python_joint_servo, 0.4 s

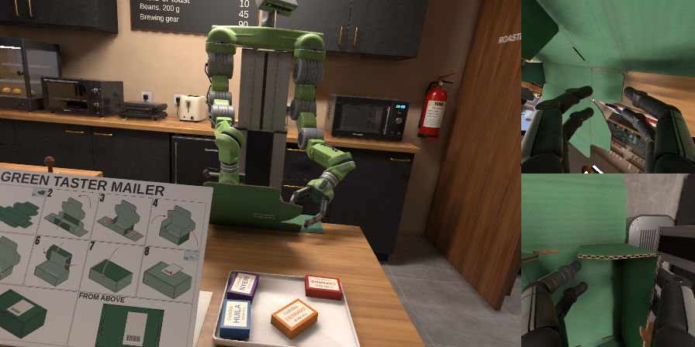R joints -15 18 44 27 49 -129 -118, 524 -63 807, -24 -1 -97, -97 0 24, 75, tips 19 -45 146, 18 46 147, -18 46 146, -18 -41 146. L joints 17 -3 40 54 72 -78 -110, 639 183 839, 60 -55 -59, 39 84 -38, 44, tips 19 30 146, 18 -30 146, -18 -30 147, -18 30 147. Torso joints 711. Base. Camera 1579 86 1243, -96 -4 -28, -6 100 8
right.servo_j([-0.264, 0.311, 0.774, 0.475, 0.863, -2.248, -2.067])
right.gripper.move(0.075)
right.move_thumb(0.019, -0.045, 0.146)
right.move_index(0.018, 0.046, 0.147)
right.move_middle(-0.018, 0.046, 0.146)
right.move_ring(-0.018, -0.041, 0.146)
left.servo_j([0.291, -0.050, 0.704, 0.934, 1.250, -1.366, -1.911])
left.gripper.move(0.044)
left.move_thumb(0.019, 0.030, 0.146)
left.move_index(0.018, -0.030, 0.146)
left.move_middle(-0.018, -0.030, 0.147)
left.move_ring(-0.018, 0.030, 0.147)
torso.move(0.711)
base.move(0.000, 0.000, 0.000)

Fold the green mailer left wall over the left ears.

right.servo_j([-0.258, 0.346, 0.731, 0.440, 0.874, -2.241, -2.074])
right.gripper.move(0.076)
right.move_thumb(0.019, -0.046, 0.147)
right.move_index(0.018, 0.045, 0.147)
right.move_middle(-0.018, 0.045, 0.146)
right.move_ring(-0.018, -0.044, 0.147)
left.servo_j([0.275, 0.072, 0.605, 0.835, 1.240, -1.274, -2.000])
left.move_thumb(0.019, 0.030, 0.147)
left.move_middle(-0.018, -0.030, 0.146)
